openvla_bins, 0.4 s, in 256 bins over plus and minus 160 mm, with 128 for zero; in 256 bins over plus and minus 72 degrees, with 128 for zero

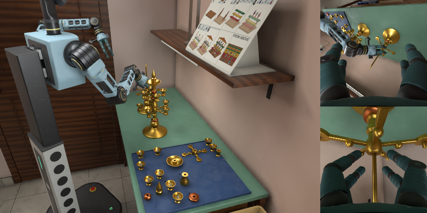R -89 -147 1598, 42 35 84, -81 -26 52, 46, tips 19 -29 131, 19 32 131, -19 26 131, -19 -26 130. L -350 -366 1527, 41 91 -2, -7 5 100, 112, tips 19 66 131, 19 -66 131, -19 -66 131, -19 66 131. Base. Camera 782, -1 -89 -45

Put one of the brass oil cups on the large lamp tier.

108 121 93 127 128 128 96 128 128 128 128 127 128 128 129 128 128 127 128 128 128 128 128 128 128 255 128 128 128 128 128 128 128 128 128 128 128 128 128 128 128
